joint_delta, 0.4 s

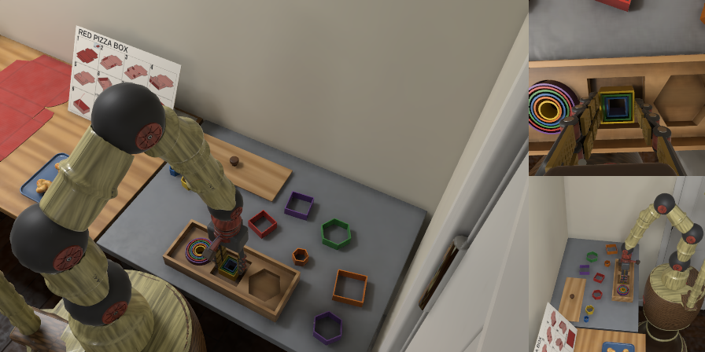R joints 26 -6 48 119 0 18 -17, 328 -142 48, 0 0 -100, -15 -99 0, 49. Torso joints 266. Base. Camera -272 -452 1253, 59 21 -78, 34 -94 0

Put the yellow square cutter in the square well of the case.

R500501500499499500501515 B500500500
